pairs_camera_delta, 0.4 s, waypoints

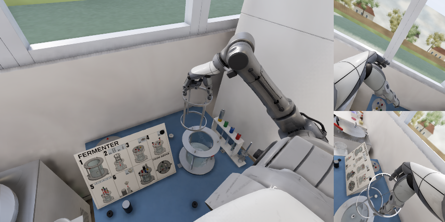R 117 -66 649, -1 71 70, -94 -25 24, 59, tips 9 -5 134, 17 94 137, 6 47 80, -11 43 72. L -406 -61 224, 51 -19 84, 80 47 -38, 104, tips 9 10 133, 25 -112 135, 6 -113 135, -11 -113 131. Base. Head -38 44. Camera 1624, 0 -72 -70

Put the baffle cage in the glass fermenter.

R: position x=+57 y=+65 z=+24 rotation rx=-0.6 ry=+0.3 rz=-0.5 grip=+39 thumb thumb_x=-4 thumb_y=-31 thumb_z=-14 index index_x=+0 index_y=+34 index_z=-11 middle middle_x=+0 middle_y=+0 middle_z=+0 ring ring_x=+0 ring_y=+0 ring_z=+0 | L: position x=+0 y=+0 z=+0 rotation rx=+0.0 ry=-0.1 rz=+0.0 | base forward=+0 left=+0 turn_left=+0.0
